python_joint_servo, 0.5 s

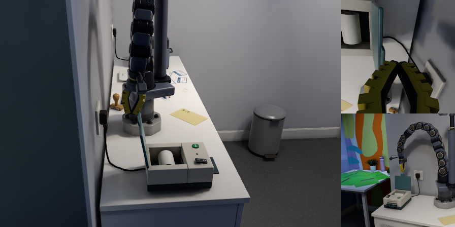R joints 24 6 -2 28 -6 17 2, 313 -167 252, -5 -13 -99, -35 -93 14, 0. Camera 1116 -487 661, -78 44 -44, 47 88 3
arm.servo_j([0.417, 0.103, -0.032, 0.481, -0.101, 0.301, 0.029])
arm.gripper.move(0.000)

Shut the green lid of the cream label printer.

arm.servo_j([0.444, 0.114, -0.030, 0.490, -0.115, 0.277, 0.015])
